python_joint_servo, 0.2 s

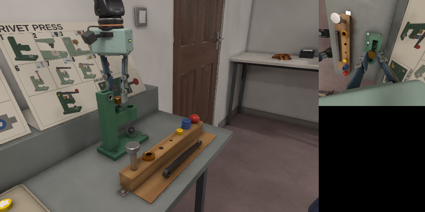R joints -33 58 -41 67 -143 -67 62, 643 134 176, 0 0 -100, 93 36 0, 26. Torso joints 423. Base. Camera 222 540 375, 52 -77 -38, -83 -55 -1
arm.servo_j([-0.580, 1.016, -0.714, 1.169, -2.492, -1.177, 1.075])
arm.gripper.move(0.026)
torso.move(0.423)
base.move(0.000, 0.000, 0.000)

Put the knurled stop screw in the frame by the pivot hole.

arm.servo_j([-0.580, 1.024, -0.711, 1.171, -2.487, -1.166, 1.072])
arm.gripper.move(0.016)
